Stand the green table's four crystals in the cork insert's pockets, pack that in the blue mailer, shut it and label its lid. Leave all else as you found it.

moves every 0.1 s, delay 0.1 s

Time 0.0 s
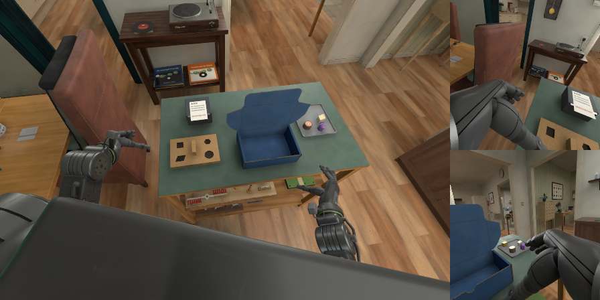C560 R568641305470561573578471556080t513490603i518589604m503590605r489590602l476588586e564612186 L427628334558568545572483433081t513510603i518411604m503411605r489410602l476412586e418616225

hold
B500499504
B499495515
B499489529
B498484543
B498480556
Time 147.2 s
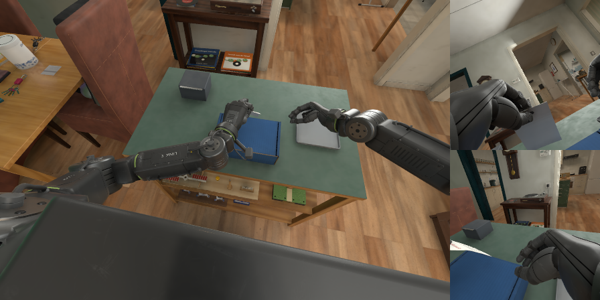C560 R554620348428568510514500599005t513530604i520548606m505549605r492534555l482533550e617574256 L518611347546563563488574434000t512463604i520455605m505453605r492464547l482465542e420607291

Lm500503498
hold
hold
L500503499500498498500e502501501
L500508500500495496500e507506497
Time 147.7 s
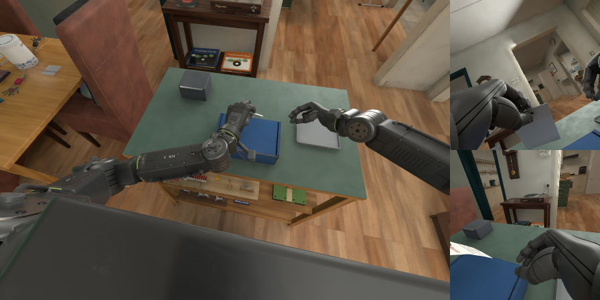C560 R555620348428568510514500599005t513530604i520548606m505549605r492534555l482533550e617574256 L518611347546563563488574434000t512463604i520455605m505453604r492464547l482465542e421607291

L500514500499492494500
L500518500499491493500
L500520499499492494500
L499521496501494495500
R491502502 L498522492504497497500
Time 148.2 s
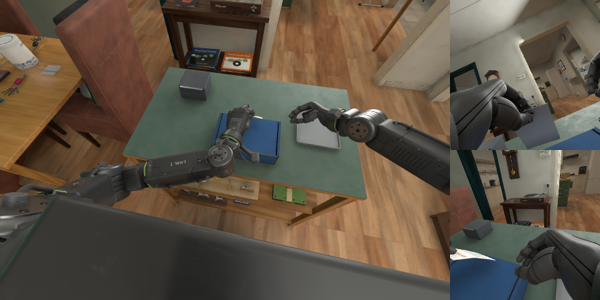C560 R555619348428568510514500599005t513530604i520548606m505549605r492534555l482533550e617574256 L519617347544560567501574433000t512463604i520456605m505453604r492464547l482465542e425612287

R479507507 L497523487508498497500
R464513513 L496523484510500498500
R451519518500501500500 L496524484512500498500
R444522520e465531532 L497524485511501498500
R442523520e461532531 L498523488511500498500
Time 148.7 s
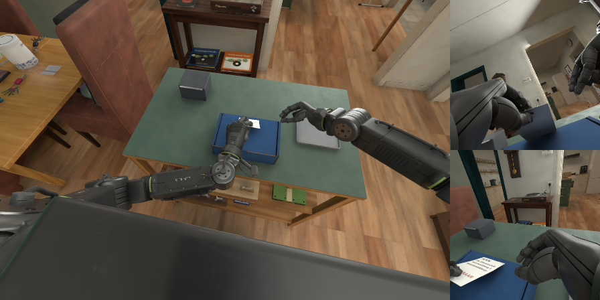C560 R541625354427568510514501599005t513530604i520548606m505549605r492534555l482533550e610581264 L518627342545549575505582443000t512463604i520456605m505453604r492464547l482465542e425616281

R445524516e461530526 L498517490508501498500
R452523511 L499510494
R463523506
R475521503
R485516501
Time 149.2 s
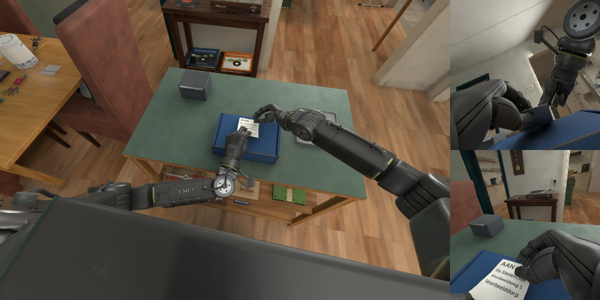C560 R524635358427568510514501599005t513530604i520548606m505549605r492534555l482533550e597592272 L518632340546543578506586449000t512463604i520456605m505453604r492464547l482465542e427617279

hold
hold
Li498506498
hold
Rm501503502
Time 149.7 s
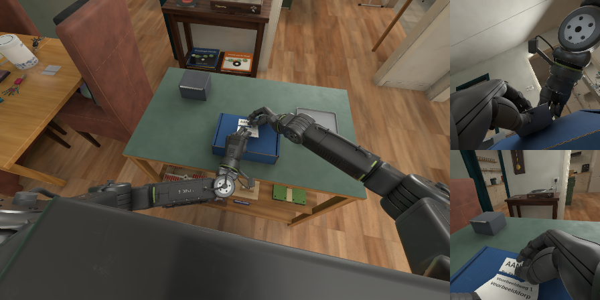C560 R522636359427568511515500599004t513530604i520548606m505547604r492534555l482533550e595593272 L518632340546543578506586449000t511464604i519456605m505453604r492464547l482465542e426617279

hold
Rm500504503
L499499501
Rm500505503
Rm500505503 L499500501500499500500
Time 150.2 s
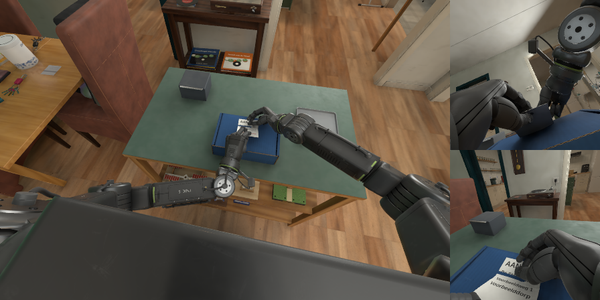C560 R522636359427568511515500599004t513530604i520548606m505547604r492534555l482533550e595593272 L518632340546543578506586449000t511464604i519456605m505453604r492464547l482465542e426617279

Rm500506503
hold
hold
Rm500507503 Lt501496498i500503498m500502499
Rm500507504 Lt500499500i500501500m500501500
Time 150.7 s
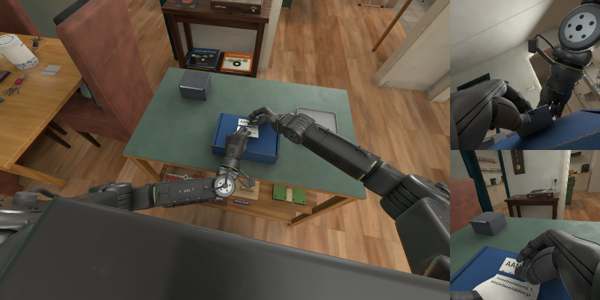C560 R522636359427568511515500599004t513530604i520548606m505547604r492534555l482533550e595593273 L518632341546543578507586449000t511464604i519456605m505453604r492464547l482465542e427617279

Lt500501500i500499500m500499500
Rm500508504 Lt500501500i500498500m500498500
Lt500502500i500497500m500497500
L499499500t500503500i500497500m500497500
Rm501509504 Lt500509500i500492500m500493500r500501501l500501501
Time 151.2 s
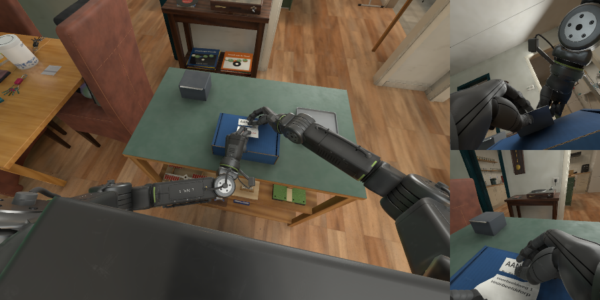C560 R522636359427568511515500599004t513530604i520548606m505547605r492534555l482533550e595593273 L517632341545543578507586449001t511466604i519454605m505451604r492464547l482465542e427617279

Lt501514500i500491500m500491501r500502505l500501502
Lt501514500m500494501r500501504l500502505
Rm500510504 Lt502511500m500498501r500502504l500501504
Lt503507500i501498500r500501504
Lr500501504
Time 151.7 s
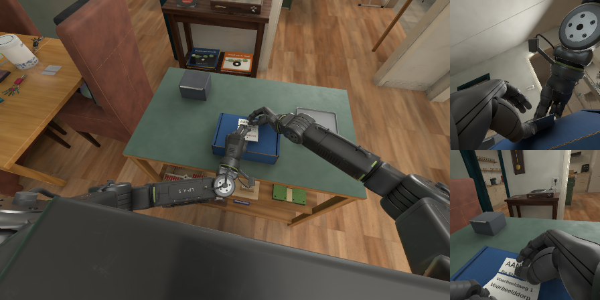C560 R522636359427568511515500599005t513530604i520548606m505548605r492534555l482533550e595593272 L517632341545543578507586449026t511482604i519444605m505443605r492467552l482467547e427617279

Rm500510504 Lt503501500l501500503
hold
L500500496t503498501
Rm500511504 L498500488t503497501
L495499478t503496501e492500493
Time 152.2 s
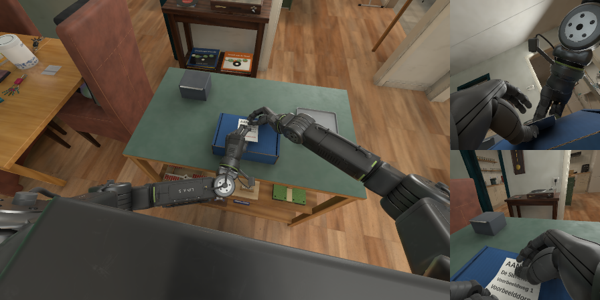C560 R522636359427568511515500599005t513530604i520548606m505548605r492534555l482533550e595593272 L517632340546543578506586449027t513483604i520443605m505443605r492467555l482467550e427617279

L490497471t499496500
L482492470499500499500
L468485477496500497500
L454477486493499495500
Rm500511504 L442472497490499493500
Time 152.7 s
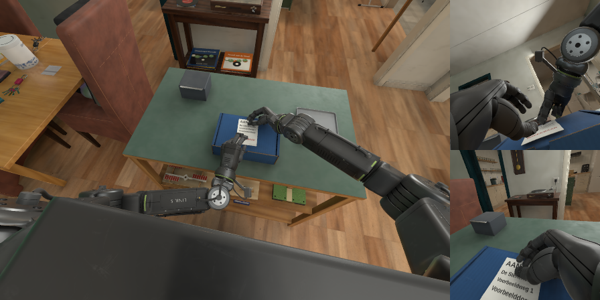C560 R522636359427568511515500599005t513530604i520548606m505548605r492534555l482533550e595594273 L509628330546545576508583446022t513478605i520443605m505443605r492467555l482467550e416615274

L437471504488499491500e440463498
Rm501511504 L435471508487499490500e439455500
L438472510487498490500
L446475509488498491500
L458480507491499493500
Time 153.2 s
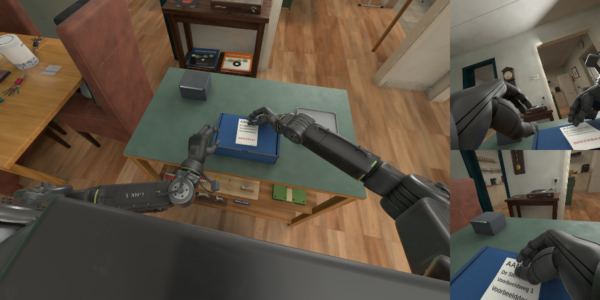C560 R522636359427568511515500599006t513530604i520548606m506549605r492534555l482533550e595593273 L486618332551551569518572433022t513478605i520443605m505443605r492467555l482467550e393598273

L475488504495499496500
L488494502
Rm500509503
L499499500
hold
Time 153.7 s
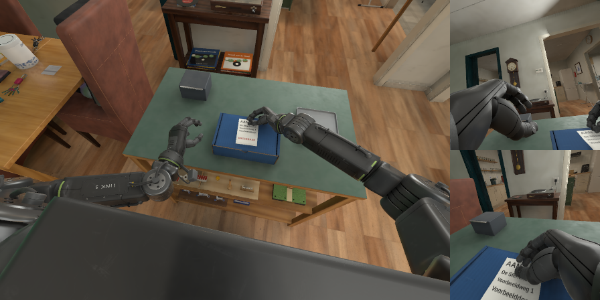C560 R522636359427568511515500599006t513530604i520548606m506550605r492534555l482533550e595593273 L478614333553553566522567429022t513478605i520443605m505443605r492467555l482467550e388592273

Rm499508503
Rm499508504
hold
Rm500507504 L501500499
hold
Rm500507503
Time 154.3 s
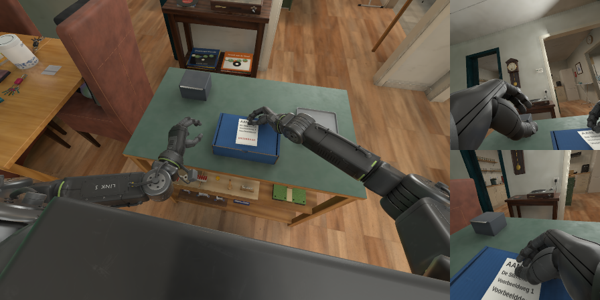C560 R522636359427568511515500599006t513530604i520548606m505549606r492534555l482533550e595593273 L478614333553553566522567429022t513478605i520443605m505443605r492467555l482467550e388592273

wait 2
R502503498
R509502495
R514502489
R512502478m499505502
R505502467
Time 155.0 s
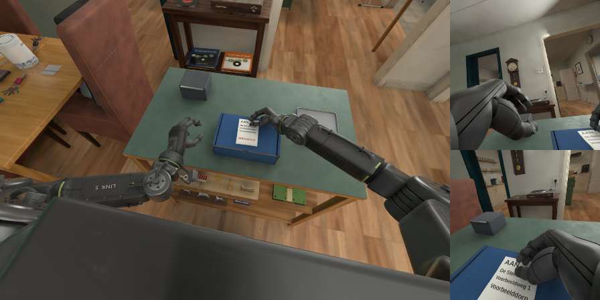C560 R525636355427568511515500599010t513530604i520548606m506558609r492534555l482533550e598593270 L478614333553553566522567429022t513478605i520443605m505443605r492467555l482467550e388592272

R498503459m499499500
R495503456m498494498
R493502455m499493497
R488502459m499492497
R480502471m499492497
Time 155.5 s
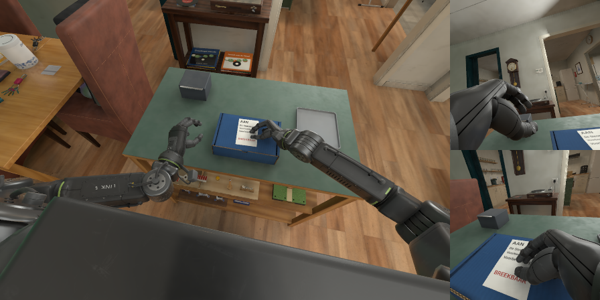C560 R523636341428568511515500599008t513530604i520548606m505553606r492534555l482533550e602599257 L478614333553553566522567429022t513478605i520443605m505443605r492467555l482467550e388592272

R474500488m499494498
R477500507m500497499
R484500522
R494501532m501501500
R502501537
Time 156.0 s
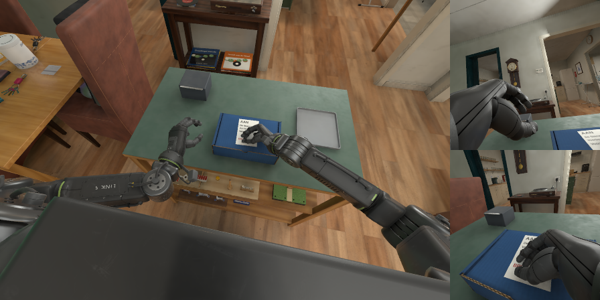C560 R515637343428568510514500599005t513530604i520548606m505547604r492534555l482533550e596602261 L478614333553553566522567429022t513478605i520443605m505443605r492467555l482467550e388592272

R506502540m500501501
R508502540m500503502
R508501539
R508501534m500507504
R506501523m500509505
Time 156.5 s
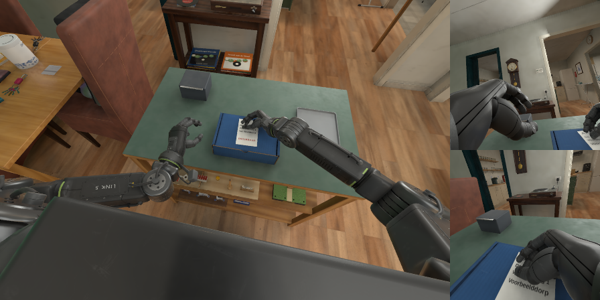C560 R517637359427568510514501599002t513530604i520548606m505542602r492534555l482533550e592597272 L478614333553553566522567429022t513478605i520443605m505443605r492467555l482467550e388592273

Rm501510505
Rm501512505
Rm501513506
Rm501513506
R500499500500500500500m500513506
R501493499m500514505
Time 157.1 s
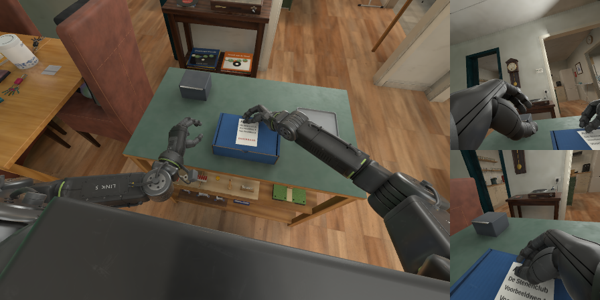C560 R518636362427568510514500599004t513530604i520548606m505545604r492534555l482533550e591596275 L478614333553553566522567429022t513478605i520443605m505443605r492467555l482467550e388592273

R502483499m500514505
R511475492500502500500
R526469483501504501500m500496498
R541471473501506501500m500491497
R550475467501507502500m500491497
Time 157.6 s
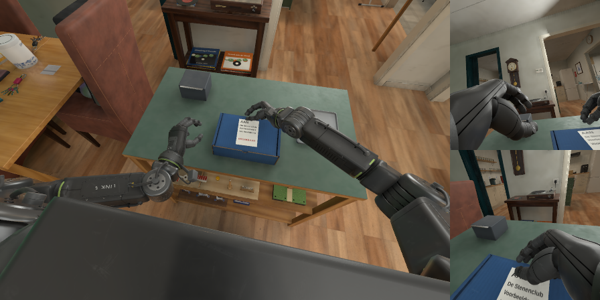C560 R525628358428568513518500598008t513530604i520548606m505554607r492534555l482533550e598594269 L478614332553553566522567429022t513478605i520443605m505443605r492467555l482467550e388592272

R555480465501507503500
R557482464501508503500e542480452
R558483463501508503500
R557483463501508503500
R557483463501507503500
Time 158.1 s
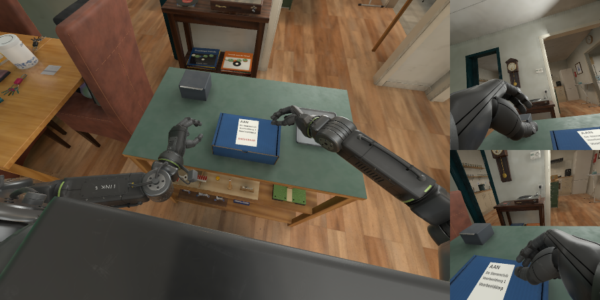C560 R545621346428565522528499596006t513530604i520548606m505549606r492534555l482533550e614587250 L478614332553553566522567429022t513478605i520443605m505443605r492467555l482467550e388592272

R555484464501507503500
R550485468501506503500
R542487473500506503500
R529491481500504502500
R516495488
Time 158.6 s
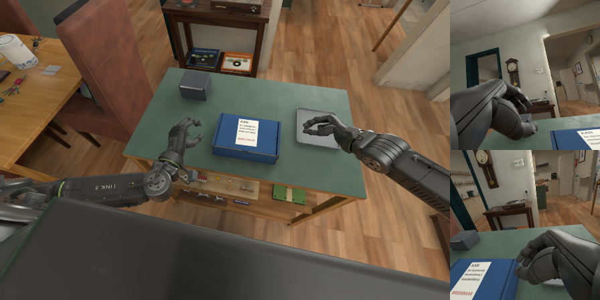C560 R565615334427562529537500593006t513530604i520548606m505549606r492534555l482533550e623574233 L478614333553553566522567429022t513478605i520443605m505443605r492467555l482467550e388592272

hold
hold
R500499499
hold
hold
Rt500496500i500504500m500503500
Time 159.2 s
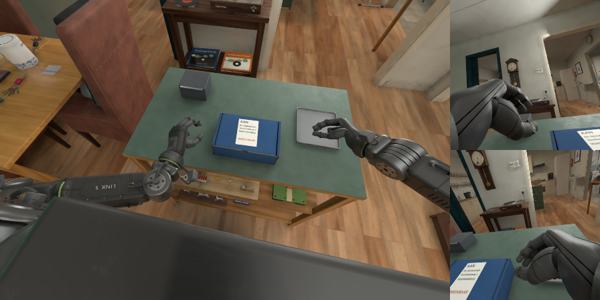C560 R568614332427562530538500592006t513530604i520548606m505549606r492534555l482533550e624572232 L478614333553553566522567429022t513478605i520443605m505443605r492467555l482467550e388592272

Rt500491500i500509500m500509500
Rt500488500i500512500m500511500
hold
hold
hold
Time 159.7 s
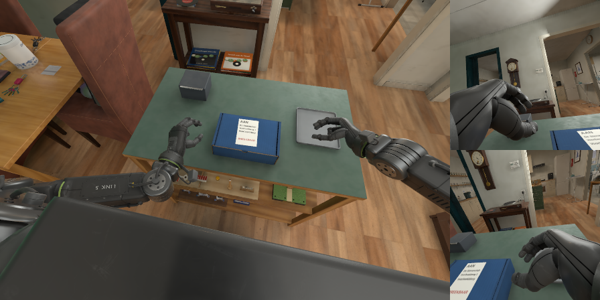C560 R568614332428562530538500592029t513518604i520561606m505560606r492534555l482533550e624572232 L478614333553553566522567429022t513478605i520443605m505443605r492467555l482467550e388592272

hold
hold
hold
hold
hold
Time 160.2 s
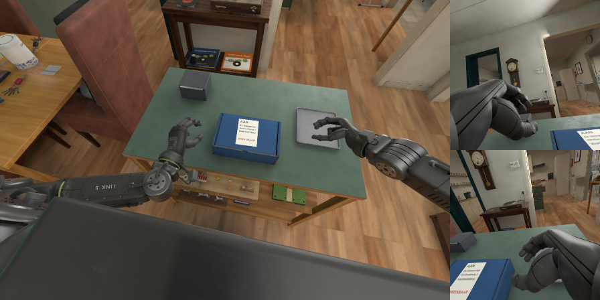C560 R568614332427562530538500592030t513518604i520561606m505560606r492534555l482533550e624572232 L478614333553553566522567429022t513478605i520443605m505443605r492467555l482467550e388592272

hold
hold
hold
hold
hold
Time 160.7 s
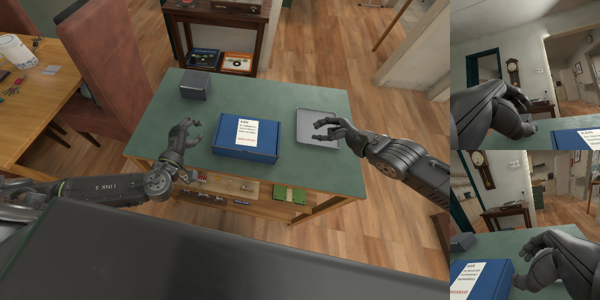C560 R568614332427562530538500592030t513518604i520561606m505560606r492534555l482533550e624572232 L478614333553553566522567429022t513478605i520443605m505443605r492467555l482467550e388592272

done
